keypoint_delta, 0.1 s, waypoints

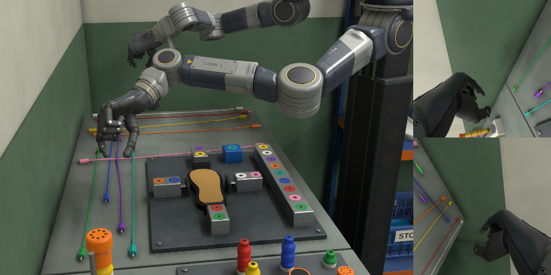R -211 370 1525, -15 78 61, -99 -8 -14, 15, tips 15 25 124, 16 66 125, 6 43 74, -10 40 66, -21 39 59. L -190 410 927, 5 67 -74, 98 10 16, 14, tips 15 -26 124, 16 -66 125, 6 -43 74, -10 -40 66, -21 -39 60. Base. Camera 593, 0 38 93, 100 0 0

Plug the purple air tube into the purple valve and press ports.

R466545436488481519517483525t501511497i501491498m500500499r500500498l500500499 L500515500487499497514502502t501489497i501509497m499500499r500500498l501500499 B500500500
